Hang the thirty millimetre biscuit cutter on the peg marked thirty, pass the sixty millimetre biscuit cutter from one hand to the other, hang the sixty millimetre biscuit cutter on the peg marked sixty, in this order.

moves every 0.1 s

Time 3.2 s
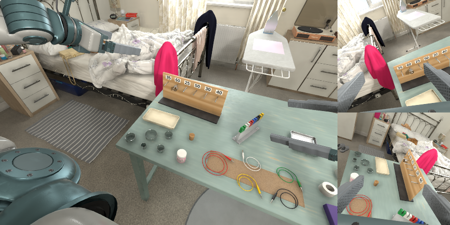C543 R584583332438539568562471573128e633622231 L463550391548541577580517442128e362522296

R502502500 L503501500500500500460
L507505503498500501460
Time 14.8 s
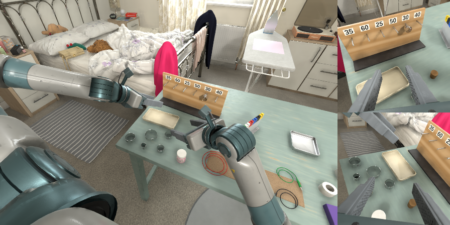C543 R514619356462559571585493551082e581639259 L488615391563558551567492426052e376542333

R475514509497504500500e488488519 L474497491504504495500
R476514509497504500500e490486520 L475496492504504495500
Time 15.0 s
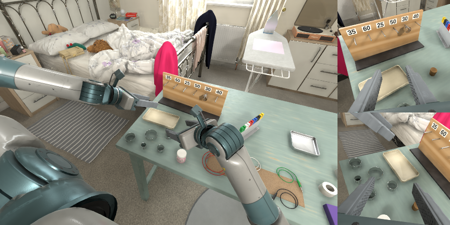C543 R510621358464560571587494549082e581637262 L483614389566555551565492424052e374537328

R477514508496504501500e490485520 L477496492504504496500
R478514508497503501500e489485521 L478496492504504496500
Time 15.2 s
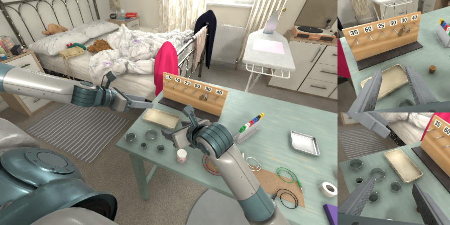C543 R506623359465562570588496547082e581635264 L478613388569552551563492423052e371535323

R478513508497503501500e489485521 L479496492504504496500
R479514508497503500500e487484521 L479496492504504496500
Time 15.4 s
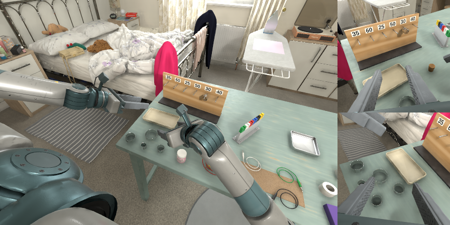C543 R501625361466563570589497546082e580633267 L474613386571549550561492421052e367536317

R478513508497504500500e486483521 L478496492504504496500
R476516509497504501500e485481522 L476496492504504496500
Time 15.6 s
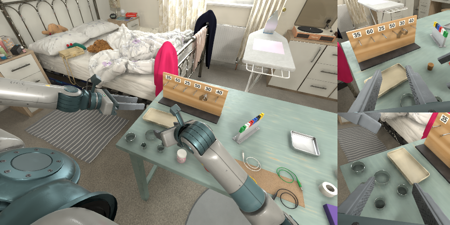C543 R499627362468564570590497544082e579630270 L471612385573546550559493420052e363539311

R474519511497504501500e484479524 L474496491504504495500
R473521513496504501500e482477526 L473495490504504495500
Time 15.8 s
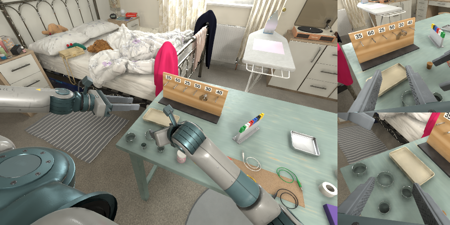C543 R493631364470565569591498541082e579627273 L465611383576542549557493418052e360543303

R472525517496503501500e482472528 L475495490504504495500e482531448
R473532521497503500500e484467530 L478496491504504496500e487527455
